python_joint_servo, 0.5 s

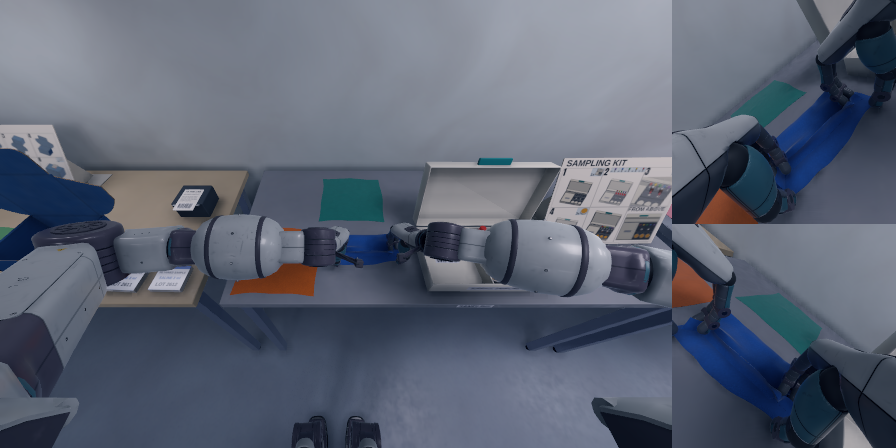R joints 71 63 -92 124 25 -54 69, 549 -207 21, 1 1 -100, 98 22 1, 32, tips 21 32 153, 30 85 154, 6 84 154. L joints 71 38 -93 122 21 -75 79, 532 -8 24, 1 -1 -100, -97 24 -1, 22, tips 21 -37 153, 30 -79 154, 6 -80 154. Torso joints 548. Base. Head 0 50. Camera 132 0 673, 64 0 -77, 0 -100 0
right.servo_j([1.231, 1.099, -1.606, 2.156, 0.435, -0.951, 1.199])
right.gripper.move(0.032)
right.move_thumb(0.021, 0.032, 0.153)
right.move_index(0.030, 0.085, 0.154)
right.move_middle(0.006, 0.084, 0.154)
left.servo_j([1.238, 0.659, -1.625, 2.126, 0.366, -1.310, 1.383])
left.gripper.move(0.022)
left.move_thumb(0.021, -0.037, 0.153)
left.move_index(0.030, -0.079, 0.154)
left.move_middle(0.006, -0.080, 0.154)
torso.move(0.548)
base.move(0.000, 0.000, 0.000)
head.move(0.000, 0.873)

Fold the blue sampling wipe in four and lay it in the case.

right.servo_j([1.229, 1.097, -1.606, 2.152, 0.433, -0.948, 1.199])
right.move_thumb(0.021, 0.031, 0.153)
right.move_index(0.030, 0.084, 0.155)
right.move_middle(0.006, 0.084, 0.155)
left.servo_j([1.234, 0.658, -1.626, 2.122, 0.361, -1.307, 1.382])
left.move_middle(0.006, -0.080, 0.155)
head.move(-0.002, 0.873)
